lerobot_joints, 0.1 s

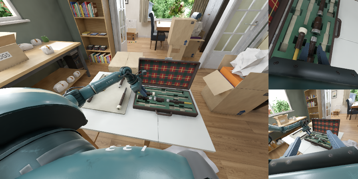R joints -14 47 49 126 -52 72 -44, 340 -302 371, 50 86 -7, 86 -50 5, 81. L joints 37 44 -35 91 -100 71 -43, 529 203 85, 24 -57 -79, -92 -40 0, 25. Torso joints 357. Base. Head 30 43. Camera 101 42 540, 63 37 -68, 50 -86 0
{"right_j1.pos": -13.9, "right_j2.pos": 46.6, "right_j3.pos": 49.5, "right_j4.pos": 125.9, "right_j5.pos": -51.6, "right_j6.pos": 71.8, "right_j7.pos": -43.6, "right_grip.pos": 73, "left_j1.pos": 37.1, "left_j2.pos": 43.7, "left_j3.pos": -35.4, "left_j4.pos": 90.5, "left_j5.pos": -100.4, "left_j6.pos": 71.4, "left_j7.pos": -42.6, "left_grip.pos": 23, "t1.pos": 356.7, "forward.pos": 0.0, "left.pos": 0.0, "turn_left.pos": 0.0, "pan.pos": 30.2, "tilt.pos": 43.0}

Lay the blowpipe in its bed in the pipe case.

{"right_j1.pos": -6.7, "right_j2.pos": 56.9, "right_j3.pos": 38.5, "right_j4.pos": 123.2, "right_j5.pos": -54.7, "right_j6.pos": 61.8, "right_j7.pos": -39.9, "right_grip.pos": 37, "left_j1.pos": 36.5, "left_j2.pos": 47.8, "left_j3.pos": -33.4, "left_j4.pos": 99.1, "left_j5.pos": -103.2, "left_j6.pos": 71.0, "left_j7.pos": -29.1, "left_grip.pos": 23, "t1.pos": 356.6, "forward.pos": 0.0, "left.pos": 0.0, "turn_left.pos": 0.0, "pan.pos": 30.1, "tilt.pos": 43.0}
